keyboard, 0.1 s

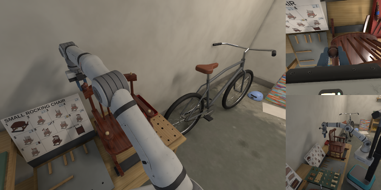R -348 446 602, 1 100 1, 82 -1 58, 23. Base. Camera 907, 0 64 77, 100 0 0

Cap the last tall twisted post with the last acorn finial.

> d16 r14 w11 x23
